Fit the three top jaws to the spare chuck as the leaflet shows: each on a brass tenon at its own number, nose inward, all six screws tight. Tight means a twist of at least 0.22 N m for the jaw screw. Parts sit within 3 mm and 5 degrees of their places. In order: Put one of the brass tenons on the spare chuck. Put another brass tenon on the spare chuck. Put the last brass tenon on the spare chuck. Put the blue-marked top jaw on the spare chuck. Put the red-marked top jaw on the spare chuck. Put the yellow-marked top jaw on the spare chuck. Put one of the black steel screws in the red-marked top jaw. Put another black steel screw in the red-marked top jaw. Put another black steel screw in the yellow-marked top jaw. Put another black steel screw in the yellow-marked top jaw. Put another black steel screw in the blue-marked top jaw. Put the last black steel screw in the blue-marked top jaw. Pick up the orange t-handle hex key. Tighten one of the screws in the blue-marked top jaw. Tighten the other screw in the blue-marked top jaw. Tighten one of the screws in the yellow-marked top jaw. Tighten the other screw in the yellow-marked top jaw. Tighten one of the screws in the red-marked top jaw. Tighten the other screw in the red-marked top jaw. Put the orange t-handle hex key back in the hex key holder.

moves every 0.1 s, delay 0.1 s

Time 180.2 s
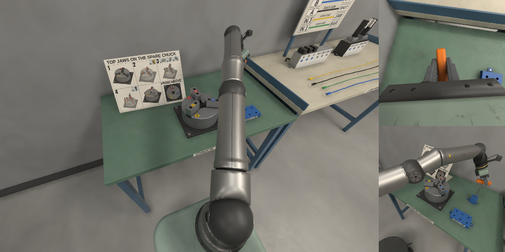C551 R582621470548581535560500420019e541592362

hold
hold
R501500501
R502502501500499499500e501496499
R502505501e499488497
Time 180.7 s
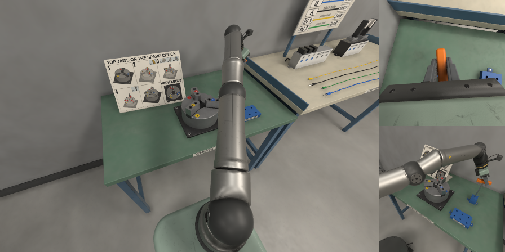C551 R582621470548580536560500420019e542593362

R500506500e498488497
hold
R500501500
hold
hold
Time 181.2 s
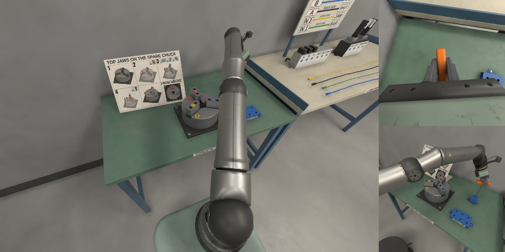C551 R582623471548580536560500420019e541589361

R500510500
R499520500
R499522500
R500519500501500501500
R500514500
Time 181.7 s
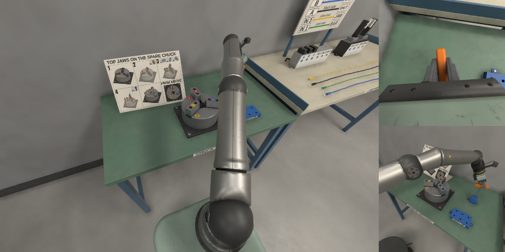C551 R582631471548580536560500420019e540587360

R500508500500500500500
R499503500
hold
hold
hold
R500500500500500500540
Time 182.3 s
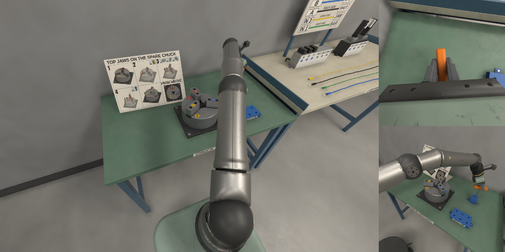C551 R582635471548580536560500420019e540586360

R500500500500500500540
R500500500500500500538
hold
R500498500
R500494500
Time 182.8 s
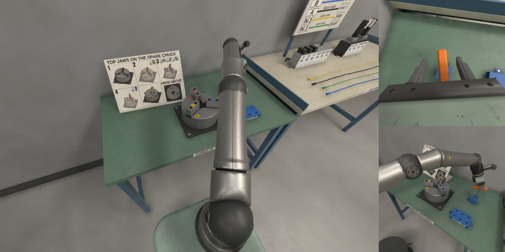C551 R582634471548580536560500420060e540586360

R500488500
R500480500
R498472493
R496465482
R492461470
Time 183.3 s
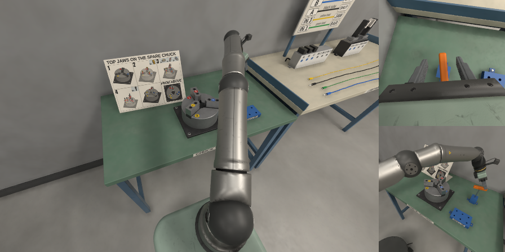C551 R582624468548580536560500420060e540583359

R490465459
R488469451
R486472445
R486480444
R488491449
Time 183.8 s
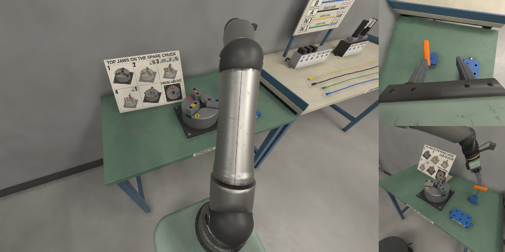C551 R575606443548580537560501420060e533548337

R491501461
R495507479
R498508493
hold
hold
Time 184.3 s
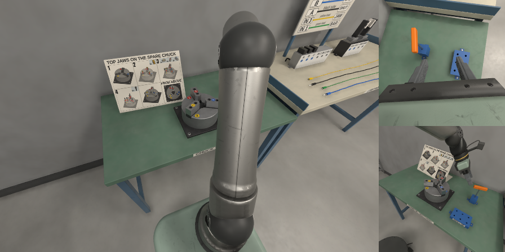C551 R572607429548580537560501420060e529536322

hold
hold
hold
hold
hold
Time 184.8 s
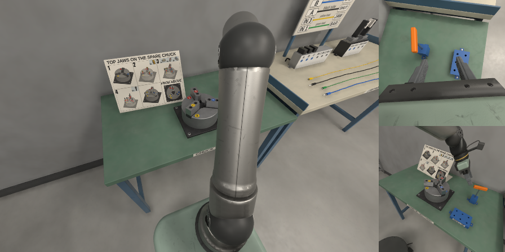C551 R572607429548580536560500420060e529536322

hold
hold
hold
hold
hold
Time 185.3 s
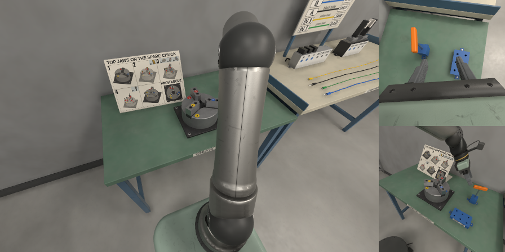C551 R572607429548580536560500420060e529536322

done
